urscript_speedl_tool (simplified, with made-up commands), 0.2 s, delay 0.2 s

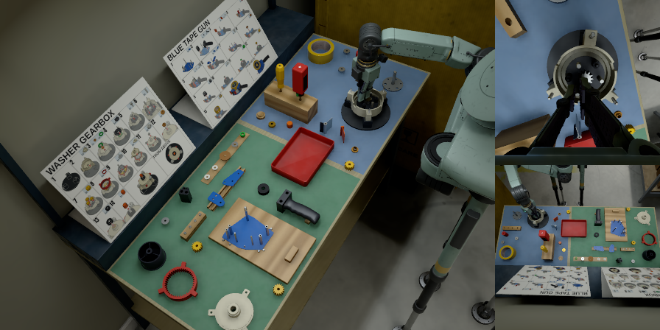R 283 1250 1204, -1 100 -1, 51 -1 -86, 7. Base. Camera 1343, -8 80 59, 100 10 0

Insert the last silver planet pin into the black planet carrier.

speedl(in_tool([0.005, -0.004, -0.004, 0.00, 0.00, 0.04]), a=5)
rq_move(255)
set_base([0.000, 0.000, 0.00])
